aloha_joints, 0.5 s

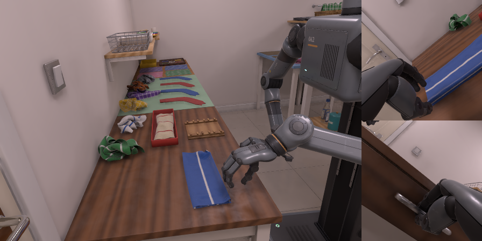R joints 11 42 -95 84 -83 -89 139, 350 -120 715, 81 3 -58, 58 2 81, 0, tips 16 39 122, 24 50 124, 6 50 122, -13 51 122. L joints -18 38 -25 132 -14 -55 49, 473 224 871, 30 1 -95, -95 -3 -31, 33, tips 17 -22 124, 26 -72 124, 6 -71 124, -15 -72 121. Torso joints 664. Base. Camera 633 783 1325, -1 -91 -41, -100 5 -8
[-0.313, 0.664, -0.443, 2.304, -0.239, -0.959, 0.852, 0.34, 0.017, -0.022, 0.124, 0.026, -0.072, 0.124, 0.006, -0.071, 0.124, -0.015, -0.072, 0.121, 0.187, 0.739, -1.649, 1.469, -1.447, -1.550, 2.421, 0.00, 0.016, 0.039, 0.122, 0.024, 0.050, 0.124, 0.006, 0.050, 0.122, -0.013, 0.051, 0.122, 0.664, 0.000, 0.000, 0.000]

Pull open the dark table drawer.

[-0.320, 0.664, -0.443, 2.309, -0.245, -0.957, 0.854, 0.34, 0.017, -0.021, 0.124, 0.026, -0.072, 0.125, 0.006, -0.071, 0.124, -0.015, -0.072, 0.121, 0.152, 0.749, -1.666, 1.494, -1.476, -1.588, 2.407, 0.00, 0.021, 0.067, 0.108, 0.023, 0.033, 0.115, 0.006, 0.046, 0.120, -0.012, 0.044, 0.119, 0.664, 0.000, 0.000, -0.001]
